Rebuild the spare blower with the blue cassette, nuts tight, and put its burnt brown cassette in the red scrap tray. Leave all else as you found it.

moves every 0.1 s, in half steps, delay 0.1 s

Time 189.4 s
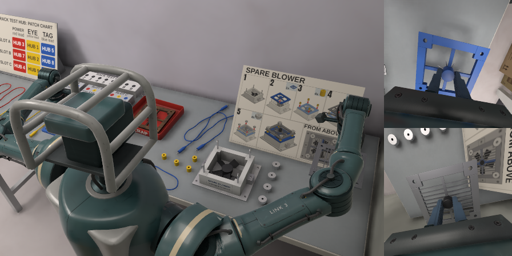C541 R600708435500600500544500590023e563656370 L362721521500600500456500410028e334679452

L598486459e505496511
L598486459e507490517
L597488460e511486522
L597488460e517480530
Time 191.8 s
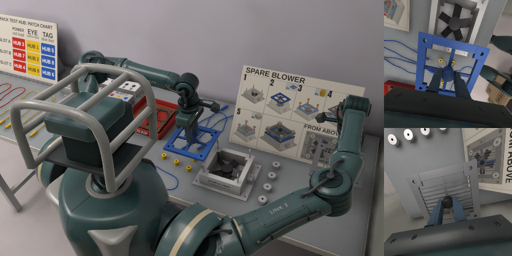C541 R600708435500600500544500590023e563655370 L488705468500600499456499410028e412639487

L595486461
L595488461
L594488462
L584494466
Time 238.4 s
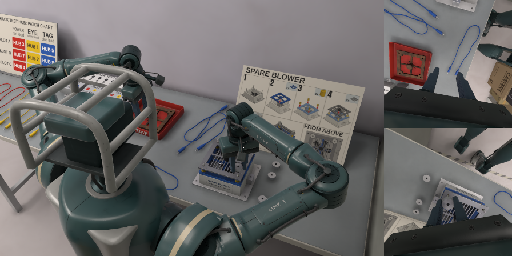C541 R522710437500600500402500481026e562654373 L443688487500600500456500410042e369645482

R500512500
R500510500
R500510500
R500512500
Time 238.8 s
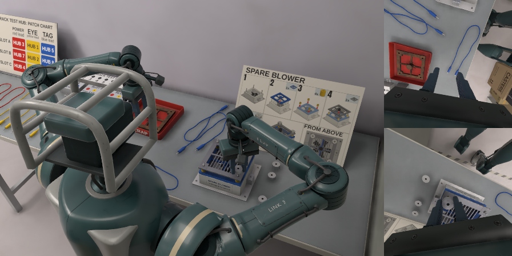C541 R522713437500600500402500481026e562655374 L443688487500600500456500410042e369645482

R500512500
R500510500
R500510500
R500512500
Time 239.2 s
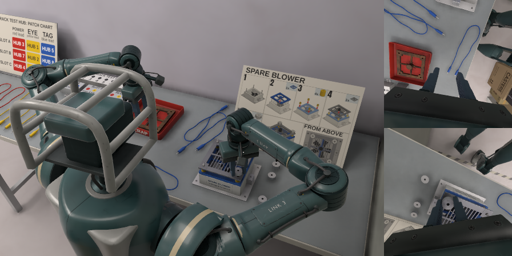C541 R522715437500600500402500481026e562656374 L443688487500600500456500410042e369645482

R500508500
hold
hold
R500502500500546500500
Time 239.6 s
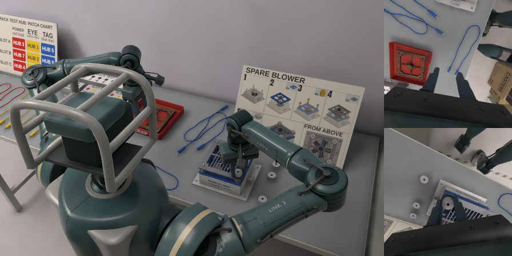C541 R522716437500600500402500481026e562657374 L443688487500600500456500410042e369645482

R500502500500592500500
R502502499500606500500e499490498
R502502499498608501500
R502502499498608501500
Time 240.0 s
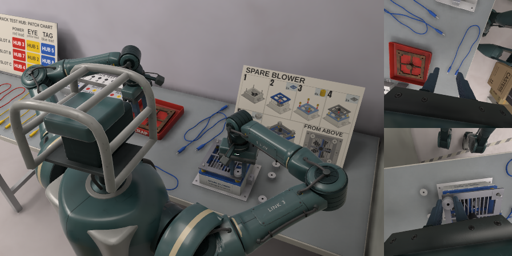C541 R522716437500600500415500553026e562655374 L443688487500600500456500410042e369645482

R502502499498608501500
R502502499498608501500e499488498
R502502499500608500500
R502502499500610500500
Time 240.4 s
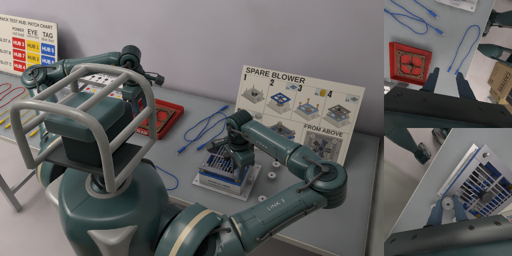C541 R522716437500600500480500598026e561653374 L443688487500600500456500410042e369645482

R502502499498608501500
R503502498498608501500
R503502498498608501500e498484497
R502502496498608501500
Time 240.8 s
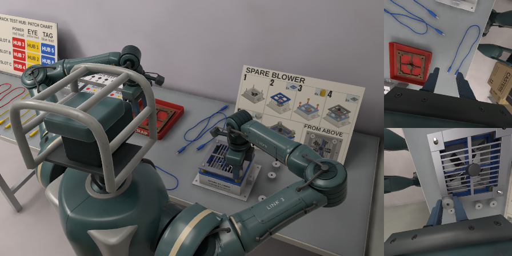C541 R522716437500600500558500582026e561651374 L443688487500600500456500410042e369645482

R502502496498608501500
R502502496498608501500
R502502496497610502500
R500504497497608502500
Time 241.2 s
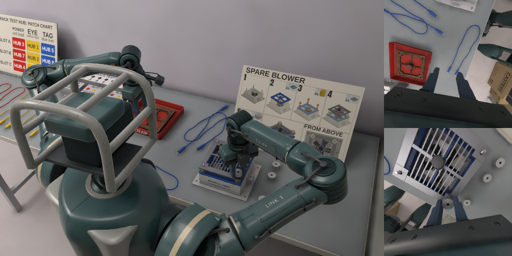C541 R522716437500600501597500524026e561650374 L443688488500600500456500410042e369645482

R500504497498608501500e496484501
R500504497498608501500
R500504497498608501500
R500504497498608501500
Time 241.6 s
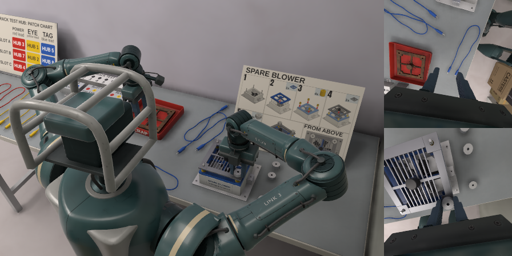C541 R522716437501600501577500437026e559646374 L443688487500600500456500410042e369645482

R500504497500608503500
R500504497500608503500e494484499
R500504497500608503500
R500504497498608501500
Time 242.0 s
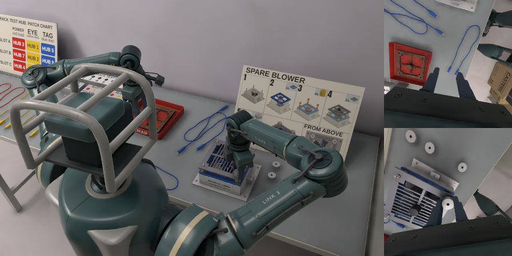C541 R522716437500600501506501400026e558643374 L443688487500600500456500410042e369645482

R500504497498600501510
R500504497498566501500
R500502500500520500500
R498498501500464500500
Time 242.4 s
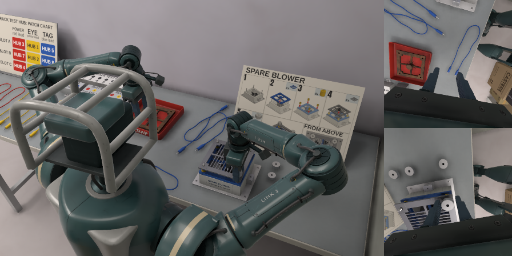C541 R522717437500600500459500409036e558641374 L443688487500600500456500410042e369645482

R498498501500418500500e503508500
R500500500500400500500
R500500500502398499500
R500500500502398499500
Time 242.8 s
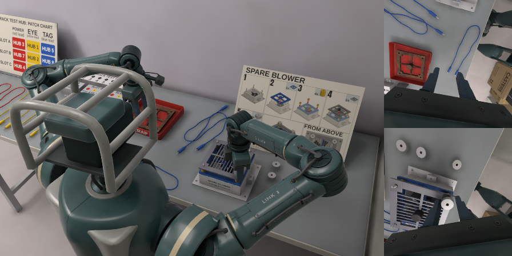C541 R522717437500600500527500404036e559644374 L443688487500600500456500410042e369645482

R502500499500396500500e504510499
R500500500500398500500
R500500500502398499500
R500500500502398499500
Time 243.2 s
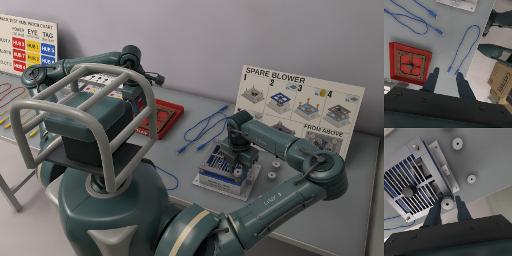C541 R522717437500600500587500451036e560647374 L443688487500600500456500410042e369645482

R500500500500398500500
R500500500500398500500e503508498
R500500500502398499500
R500500500502398499500
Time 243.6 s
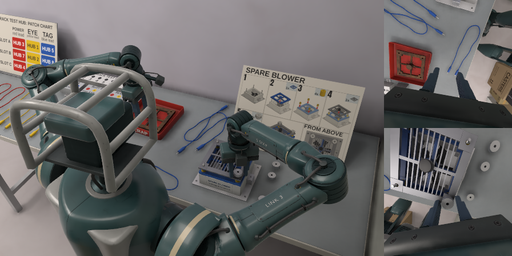C541 R522717437500600500596500527036e561650374 L443688487500600500456500410042e369645482

R500502500500398500500
R500500500500398500500e501508502
R500500500500398500500
R500500500502396499500
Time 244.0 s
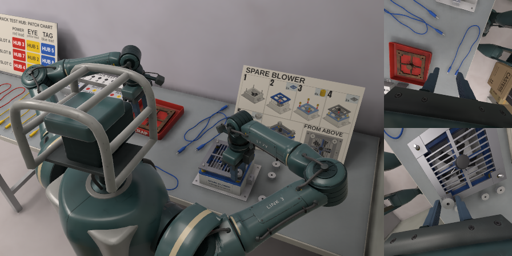C541 R522717437500600499549501587036e561652374 L443688487500600500456500410042e369645482

R500500500502398499500
R500500500500398500500e502504499
R500500500500398500500
R500500500502396499500
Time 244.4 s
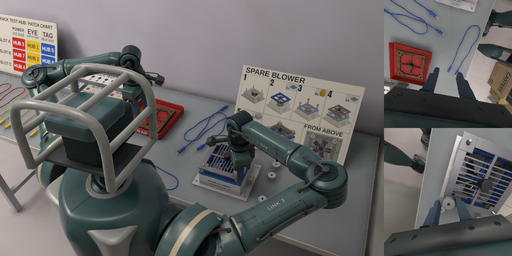C541 R522717437500600500473500596036e562654374 L443688487500600500456500410042e369645482

R500500500502398499500
R500500500500398500500e500506503
R500500500500398500500
R500500500502398499500
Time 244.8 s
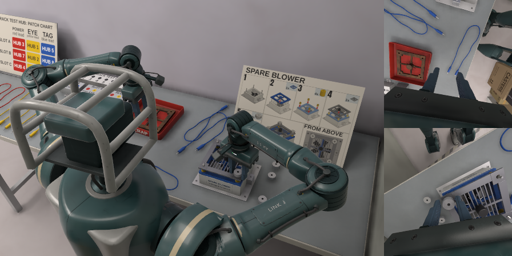C541 R522717437500600500418500557036e562655374 L443688487500600500456500410042e369645482

R500500500502398499500e500502500
R500500500500398497500
R498500501500404497485
R498500501500438500500
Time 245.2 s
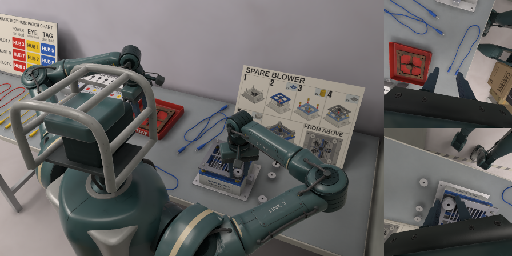C541 R522717437501600500403501475031e562657374 L443688487500600500456500410042e369645482

R500500500500474500500
R500500500500492500500
hold
R500500500500500500492
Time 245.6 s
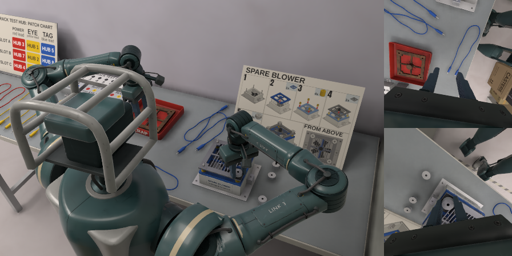C541 R522717437500600500407500464026e562658374 L443688487500600500456500410042e369645482

hold
R500500500500508500500
R500500500498544501500
R500500500498582501500
R500500500498600501500e500490497
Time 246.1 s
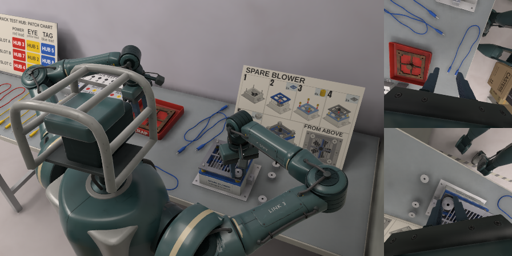C541 R522717437500600500400500495026e562657374 L443688487500600500456500410042e369645482

R500500500498604501500
R500500500498602501500
R502500499501602502500
R502500499501602502500e499492498
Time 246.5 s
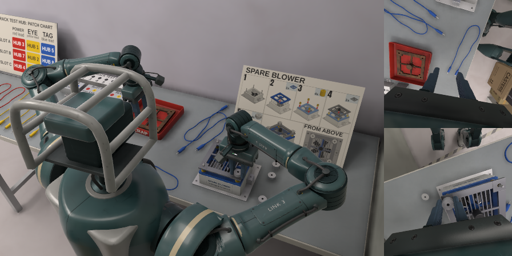C541 R522717437501600500426500568026e562656374 L443688487500600500456500410042e369645482

R502500499498602501500
R502500499498604501500
R502500499500604500500e497486500
R503500498500602500500
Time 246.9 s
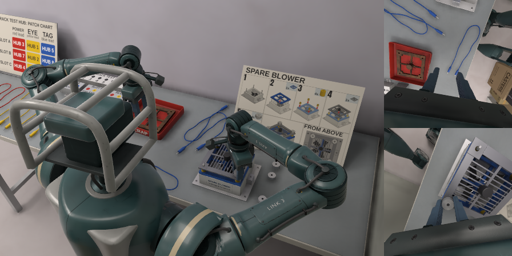C541 R522717437500600500496500600026e561653374 L443688487500600500456500410042e369645482

R503502498498602501500
R503500498498604501500
R503500498498604501500
R502502496498602501500e498486497
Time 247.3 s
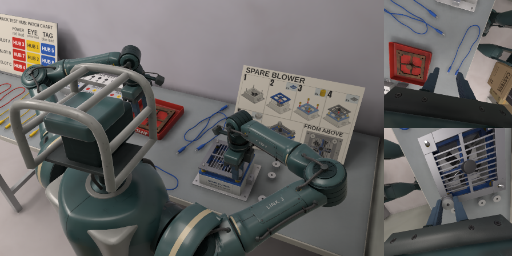C541 R522717437500600500568500574026e561652374 L443688487500600500456500410042e369645482

R502502496498602501500
R502502496497602500500
R502502496498602501500
R502502496498604501500
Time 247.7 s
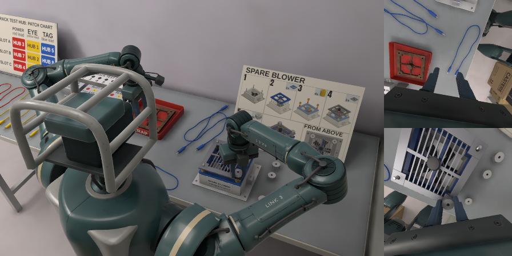C541 R522717437500600501600500505026e560649374 L443688487500600500456500410042e369645482

R501502494497604502500e496486501
R499502496497602502500
R499502496497602502500
R499502496498602501500
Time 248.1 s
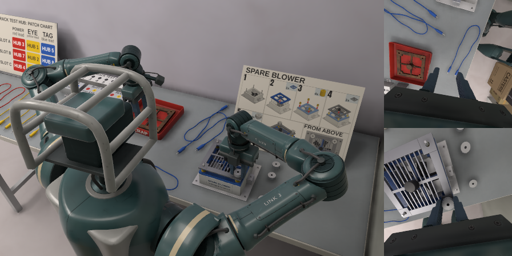C541 R522717437500600501574500432026e560646374 L443688487500600500456500410042e369645482

R499502496498602501500
R499502496498602501500e494484502
R500502497500602503500
R500502497500602503500
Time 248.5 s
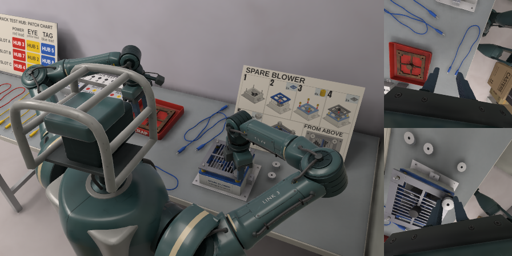C541 R522717437500600501505500400026e558643374 L443688487500600500456500410042e369645482

R499502498498596501510
R499502498498562501509
R499500498500520500500
R500498500500464500500
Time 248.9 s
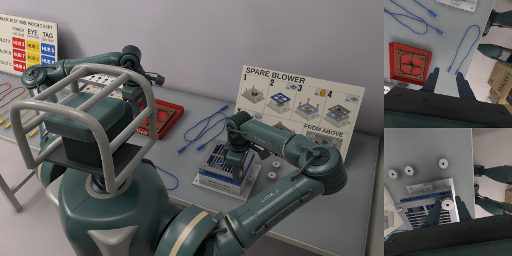C541 R522717437500600500459500409035e558642374 L443688487500600500456500410042e369645482

R500500500500418500500e503508500
R500500500500400500500
R500500500502398499500
R500500500502398499500
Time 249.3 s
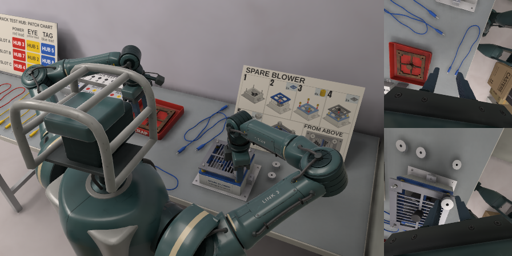C541 R522717437500600500527500404035e559645374 L443688487500600500456500410042e369645482

R500500500500396500500
R500500500500398500500e503510500
R500500500502398499500
R500500500502398499500
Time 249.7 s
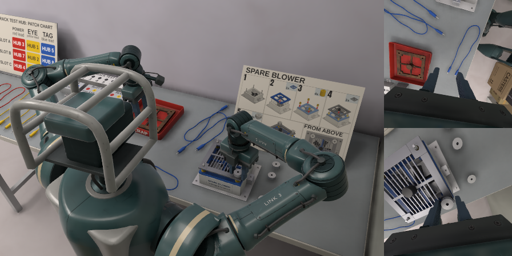C541 R522717437500600500587500451035e560647374 L443688487500600500456500410042e369645482

R500500500500398500500
R500500500500398500500e501508502
R500500500500398500500
R500500500502398499500
